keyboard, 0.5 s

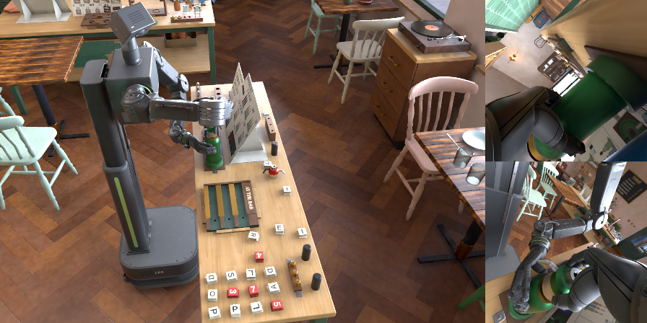R -148 1101 1471, 1 100 -1, -54 1 84, 39, tips 12 13 104, 20 65 105, 4 64 105, -8 34 50, -18 33 45. L -147 1201 1471, 99 0 12, -12 0 99, 65, tips 12 -1 105, 18 -78 106, 3 -79 105, -10 -79 102, -23 -79 90. Base. Camera 1312, 0 66 75, 100 1 0

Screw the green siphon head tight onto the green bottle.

R> a1 r1 w1 e18 x16 thumb 1 0 -1 ring 0 1 -3 little 0 1 -1 L> x15
